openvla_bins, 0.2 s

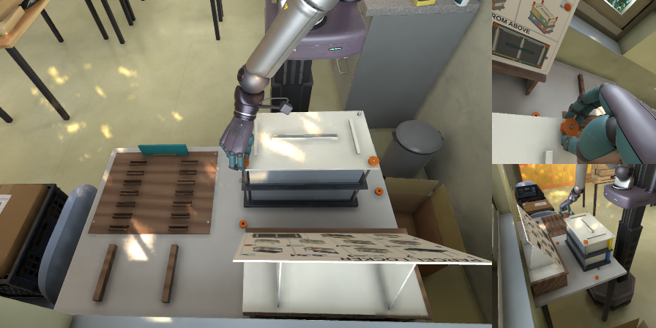R -7 -6 817, 6 57 82, -46 74 -48, 19, tips 15 28 124, 24 63 125, 6 61 125, -10 41 57, -22 41 51. Base. Camera 917, -6 -57 -82

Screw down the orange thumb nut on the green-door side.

127 128 128 133 174 195 12 128 128 128 128 128 128 128 128 128 128 128 128 128 128 128 128 128 128
